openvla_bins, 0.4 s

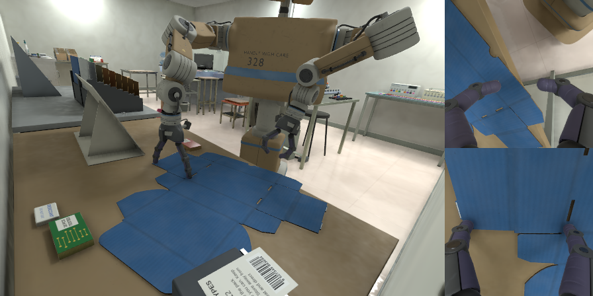R -164 61 711, -8 92 38, 83 27 -49, 126, tips 0 -75 146, 0 75 146. L 179 29 780, -39 89 24, 86 27 43, 47, tips 0 32 130, 0 -32 130. Base. Camera 352, 8 -92 -38

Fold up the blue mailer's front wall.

130 129 132 128 118 124 255 128 128 128 128 128 128 128 128 128 128 128 128 95 128 128 128 128 128 128 128 128 128
